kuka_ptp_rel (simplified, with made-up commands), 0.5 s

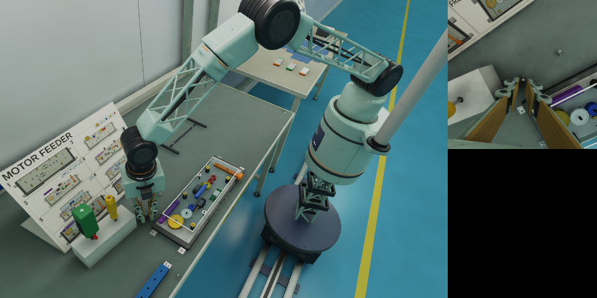R joints -37 65 74 0 42 95, 786 576 825, 0 0 -100, -84 -54 0, 17. Torso joints 219. Base. Camera 538 1105 1705, 2 -73 -68, -98 -15 13

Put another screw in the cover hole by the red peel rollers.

PTP_REL {A1 0.00, A2 0.14, A3 -0.21, A4 0.01, A5 0.21, A6 0.01}
GRIP(8.8)
